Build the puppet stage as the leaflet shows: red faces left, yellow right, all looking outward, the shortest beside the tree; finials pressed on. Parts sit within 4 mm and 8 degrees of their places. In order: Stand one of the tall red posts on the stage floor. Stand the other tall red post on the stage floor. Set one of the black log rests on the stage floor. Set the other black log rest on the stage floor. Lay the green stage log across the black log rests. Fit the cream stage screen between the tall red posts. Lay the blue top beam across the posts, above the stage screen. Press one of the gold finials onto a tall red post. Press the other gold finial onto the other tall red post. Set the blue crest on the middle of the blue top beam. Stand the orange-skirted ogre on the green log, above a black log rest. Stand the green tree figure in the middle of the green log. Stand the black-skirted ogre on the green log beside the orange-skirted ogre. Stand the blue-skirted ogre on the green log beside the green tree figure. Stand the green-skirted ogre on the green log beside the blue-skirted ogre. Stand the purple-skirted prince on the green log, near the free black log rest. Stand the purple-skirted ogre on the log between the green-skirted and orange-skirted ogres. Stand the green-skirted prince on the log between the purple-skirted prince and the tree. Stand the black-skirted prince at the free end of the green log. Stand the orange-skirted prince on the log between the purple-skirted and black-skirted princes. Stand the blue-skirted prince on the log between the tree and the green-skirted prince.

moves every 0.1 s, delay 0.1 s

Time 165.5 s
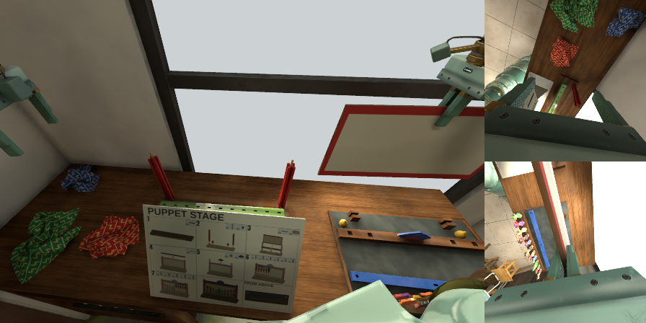C544 R613559346501600499503501600007e628536284 L387562336500600499487501599110e389512264

R447484505501498501500e487482519
R447485505501497501500e484482522
R446488505500497500500e481480523
R445490505500498500500e479480523
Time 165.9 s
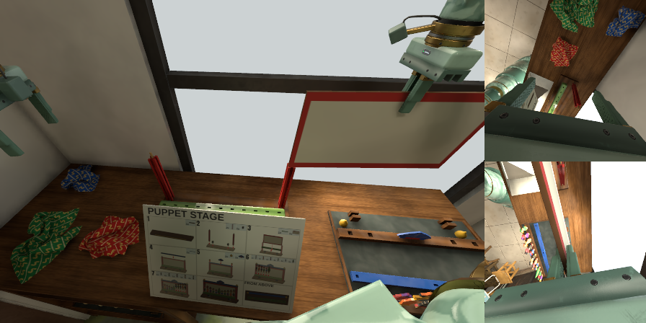C544 R589553349500600500500500600007e623529293 L387562336500600499487501599110e389512264

R445491505500498500500e476482524
R446492505500497500500
R446493505500497500500
R445494505500497500500
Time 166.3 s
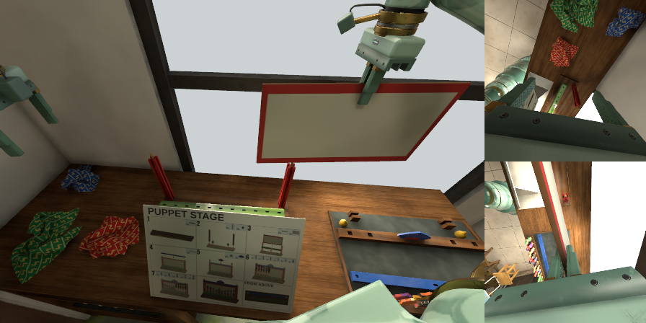C544 R565550352500600500497500600007e612522304 L387562336500600499487501599110e389512264

R445495506
R445496506500498500500
R445496505500497500500
R445496505
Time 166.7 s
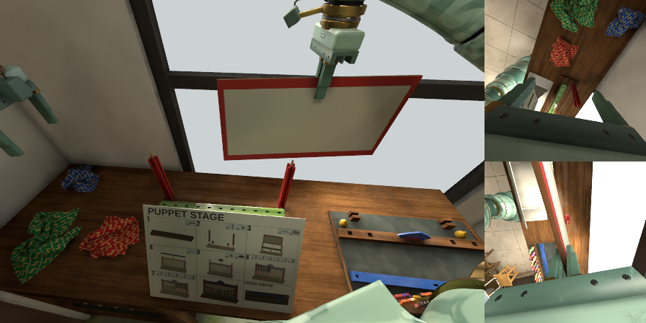C544 R541548354501600500494500600007e596518315 L387562336500600499487501599110e389512264

R445496505501498501500
R445497505501498500500
R445497505500498500500
R445497505
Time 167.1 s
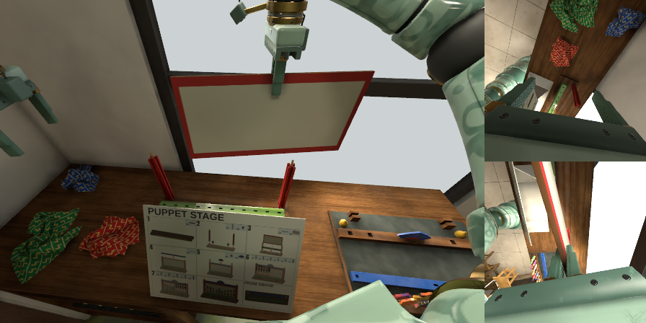C544 R517547357501600500491500600007e576515323 L387562336500600499487501599110e389512264

R446497505501498500500e445498503
R446496506501498500500
R447497505
R454497504501499501500
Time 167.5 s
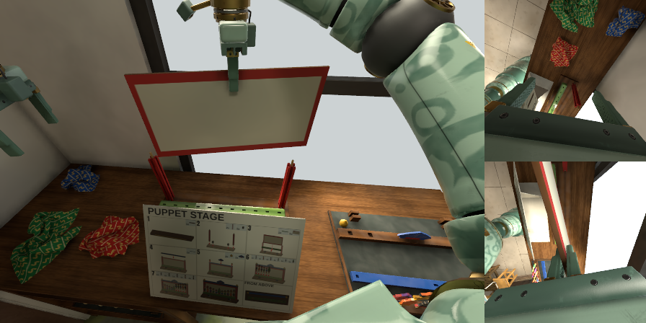C544 R493546360501600499488501599007e551513324 L387562336500600499487501599110e389512264

R464497503
R481497501501499500500
R495498500
hold
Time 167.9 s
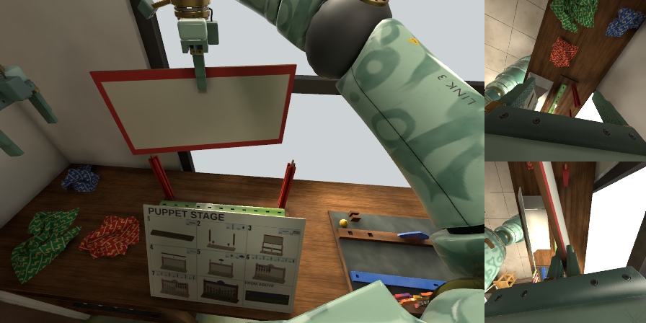C544 R478545361501600500487500599007e532512319 L387562336500600499487501599110e390512264

hold
hold
hold
R500498499
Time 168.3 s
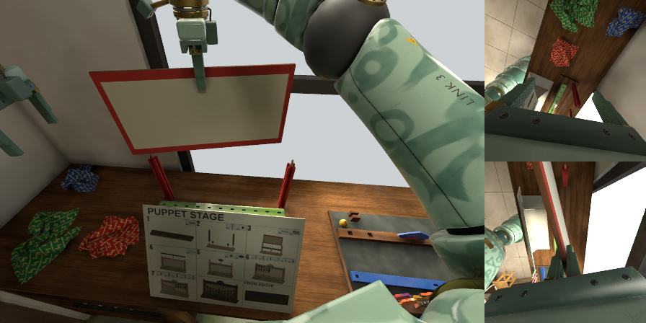C544 R478545361500600500487500599007e532512319 L387562336500600499487501599110e389512264

L500500498
hold
L500499499
hold
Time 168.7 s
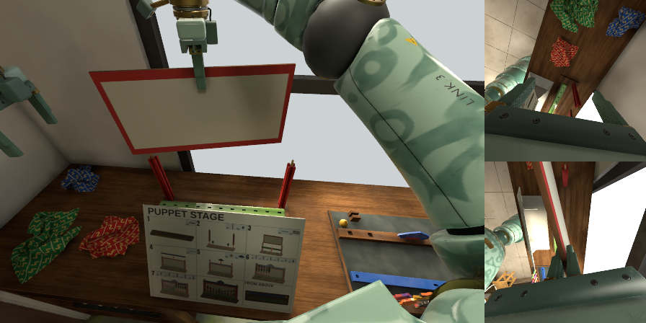C544 R477545361500600500487500599007e531512319 L387562335500600499487501599110e389512263

hold
B500503496
B500512485
B500524470
B500533458
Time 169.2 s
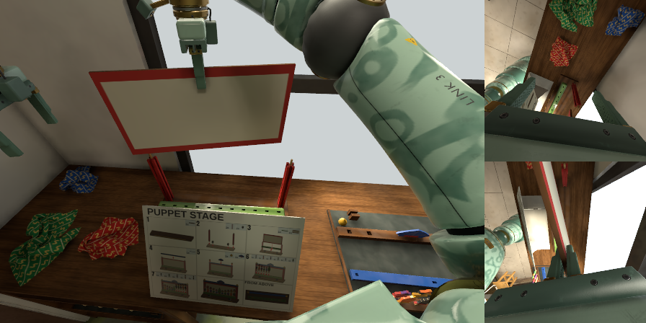C544 R477545361500600500487500599007e530512318 L387562335499600499487501599110e388512263

B500538452
B500537453
B501532460
B500522472
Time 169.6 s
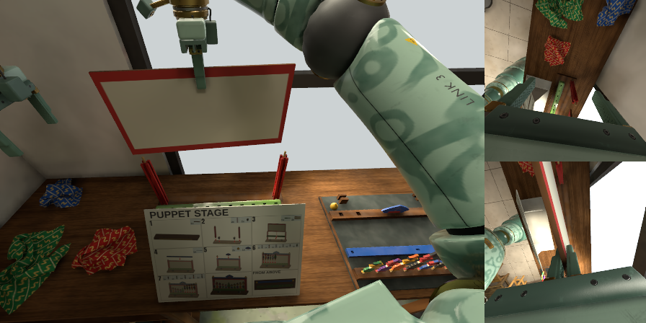C544 R478545362501600500487500599007e532512319 L387562335500600499487501599110e390512264

B500510487
hold
hold
hold
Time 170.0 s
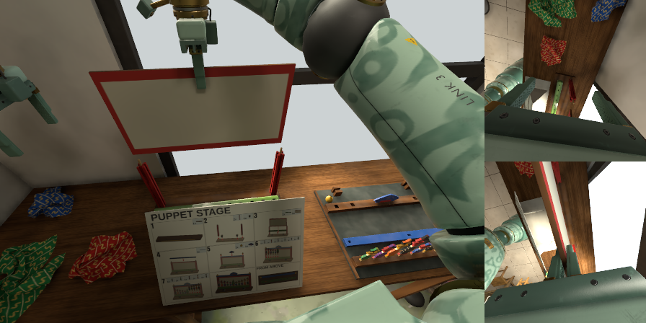C544 R478545361500600500487500599007e532512319 L387562335500600499487501599110e390512264

hold
hold
hold
hold
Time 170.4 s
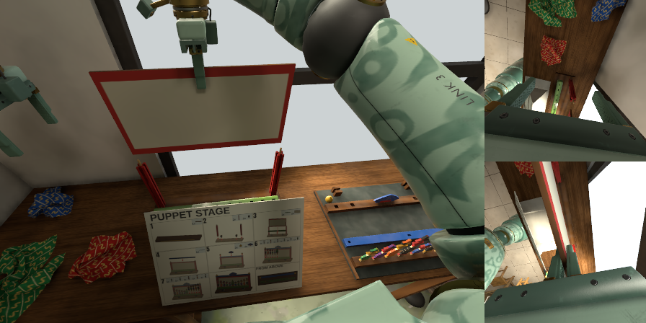C544 R478545361500600500487500599007e532512319 L387562335500600499487501599110e389512263

R502506506
R502514512
R501521509
R500524503
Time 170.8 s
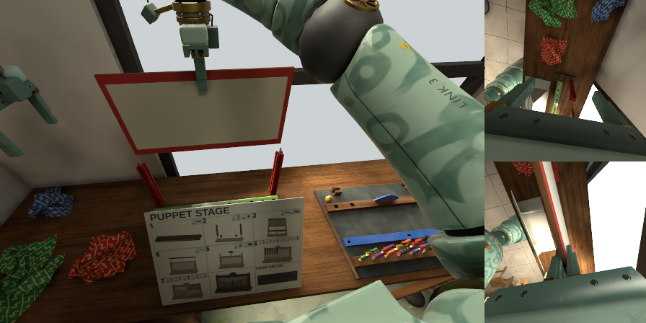C544 R478550365500600500487500599007e531515320 L387562335500600499487501599110e389512263

R501519499
R501512498
R500506498
hold
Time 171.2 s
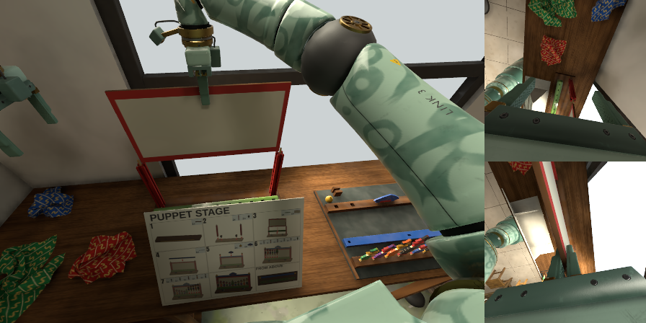C544 R478558365500600500487500599007e533520322 L387562335500600499487501599110e389512263

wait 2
R501498499
hold
R501498499
hold
R501498499
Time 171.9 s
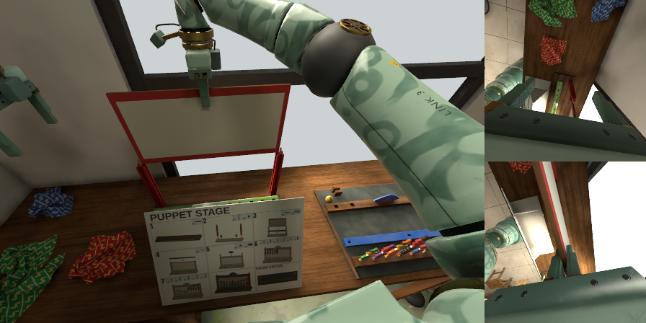C544 R478558365500600500487500599007e534519322 L387562335500600499487501599110e389512263

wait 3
R500500499
R500502499
R500503499
R500502499
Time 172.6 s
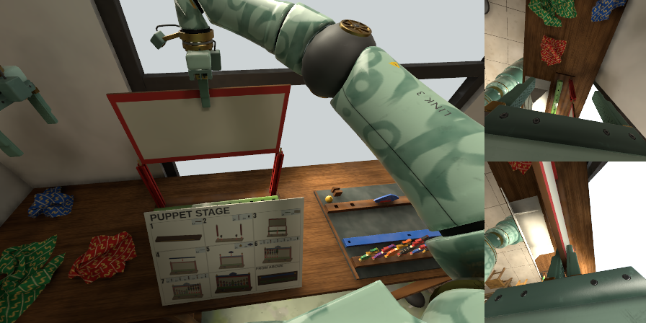C544 R478559365500600500487500599007e534520322 L387562335500600499487501599110e389512263

R500502499
R500502499
R501501499
hold
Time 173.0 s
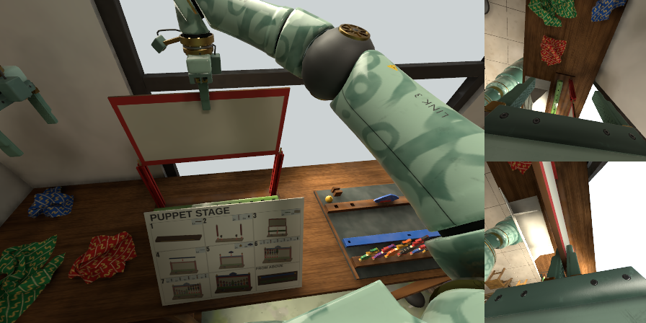C544 R478561365500600500487500599007e534521323 L387562335500600499487501599110e389512263

hold
R500498499
R500500499
R500508499
R500518499
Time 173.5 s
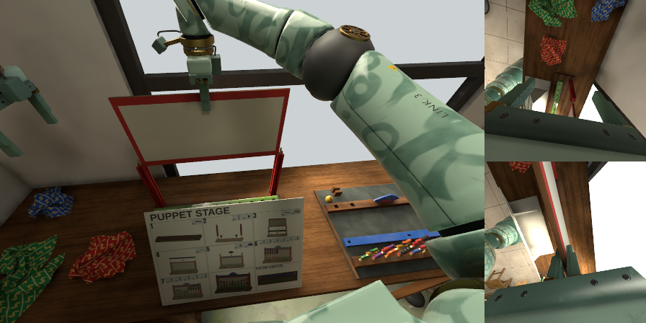C544 R478561365500600500487500599007e534521323 L387562335500600499487501599110e389512263

R501530499499500500500
R501539500
R501544500
R500545499e503531504
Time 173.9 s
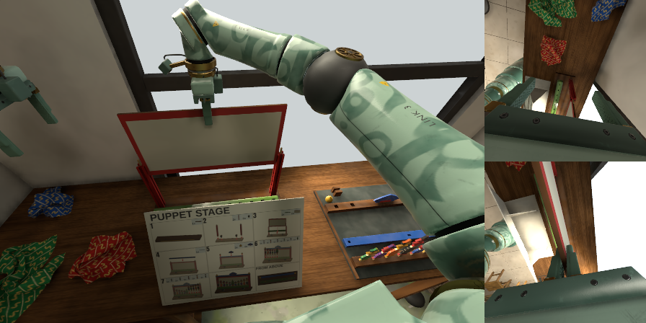C544 R478577365500600500487500599007e538533326 L387562335500600499487501599110e389512263

R501545499
R501544499
R501538499
R500530499500500499500
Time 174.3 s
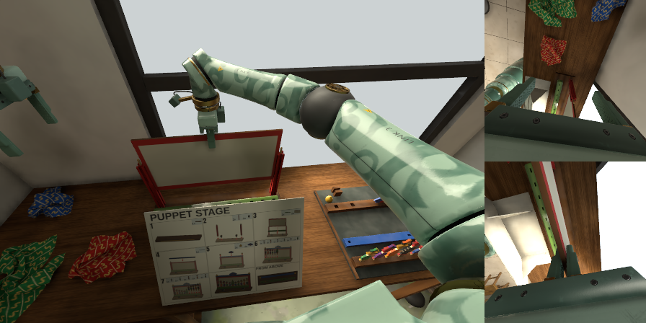C544 R478595365500600500487500599007e539543326 L387562335500600499487501599110e389512263

R500516499
hold
R501498499
hold
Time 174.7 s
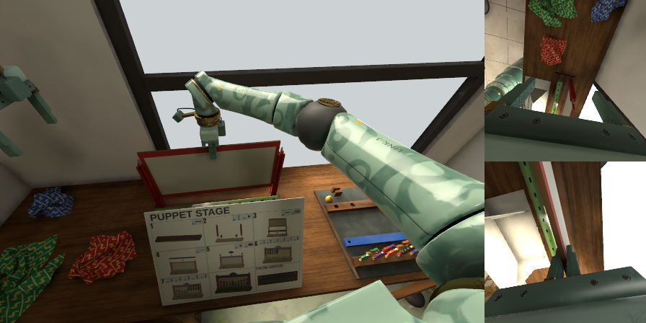C544 R478604365501600500487501599007e538548326 L387562335500600499487501599110e389512263

R501499499
R500506499
R500515499
R500519499
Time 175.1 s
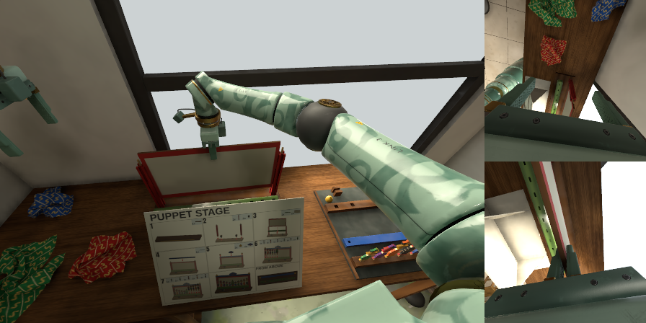C544 R478605365501600500487500599007e538548326 L387562335500600499487501599110e389512263

R500519499
R500514499
R500508499
R500506499
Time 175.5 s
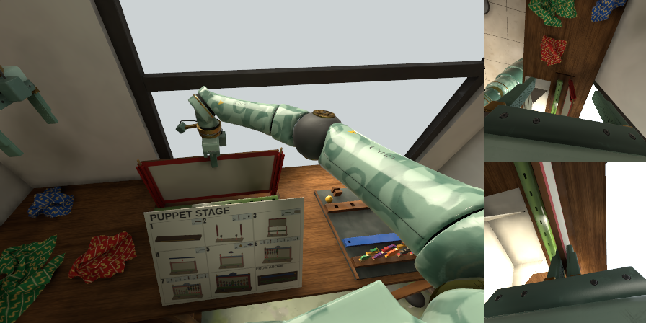C544 R478614365501600500487500599007e537554324 L387562335500600499487501599110e389512263

R501506499
R501506499
R501506499
R500503499
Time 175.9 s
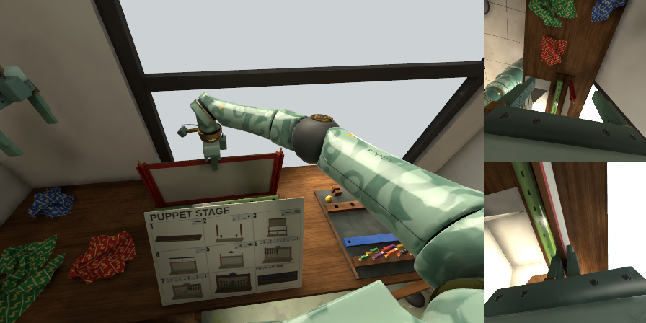C544 R478617365500600500487500599007e537555324 L387562335500600499487501599110e389512263

hold
hold
R500500500501500500510
R500500500501500500506
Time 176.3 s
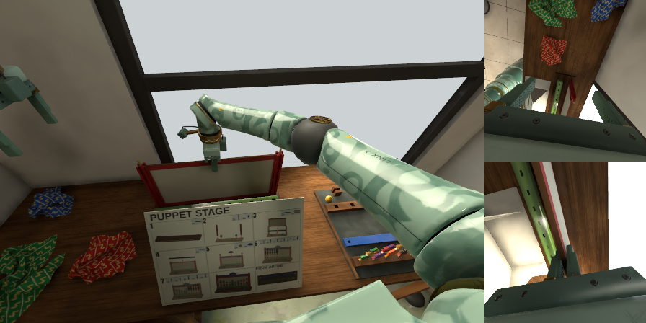C544 R478618365500600500487500599007e536556324 L387562335500600499487501599110e389512263

hold
hold
R501500499
hold
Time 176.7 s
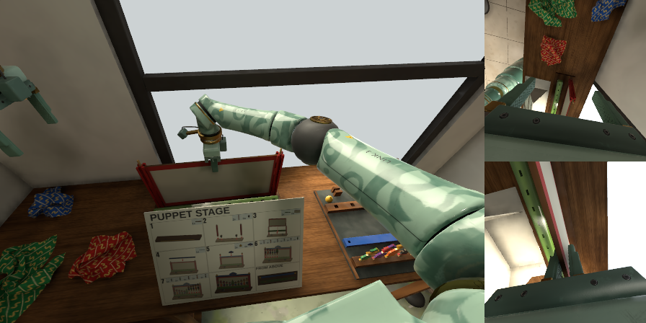C544 R478619365500600500487500599013e537556324 L387562335500600499487501599110e389512263

hold
hold
R500499499500500500487
hold
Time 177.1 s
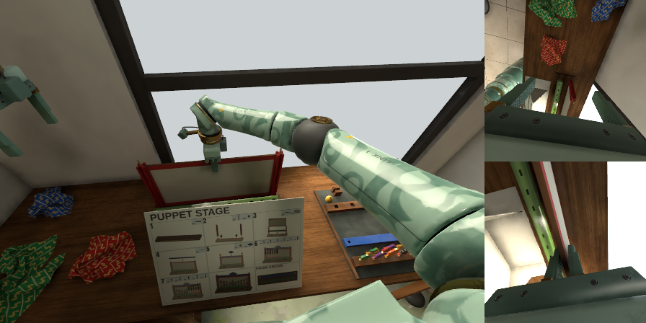C544 R478619365500600500487500599013e537556324 L387562335500600499487501599110e389512263

hold
R500500500
hold
hold
